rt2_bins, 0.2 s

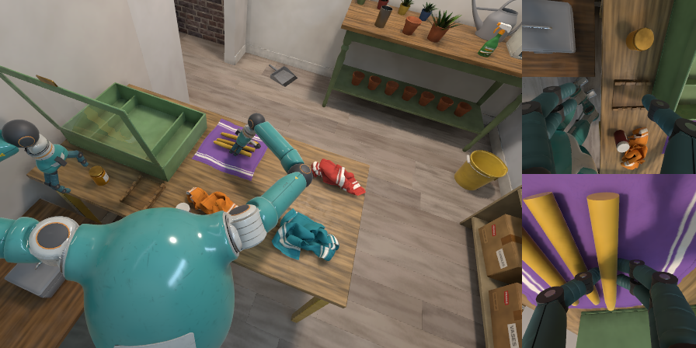R 594 -268 28, 18 34 -92, -86 51 2, 15, tips 0 -17 145, 12 14 146, -12 16 147. L 347 297 233, 12 -7 -99, 86 -49 14, 84, tips 0 52 146, 12 -50 147, -12 -50 147. Base. Camera -241 -169 1021, 56 -16 -81, -15 -98 9

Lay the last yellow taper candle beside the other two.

0 128 128 123 128 128 129 254 128 128 128 128 128 128 128 128 128 128 128 128 128 128 128 84 128 128 128 128 128 128 128 128 128 128 128 128
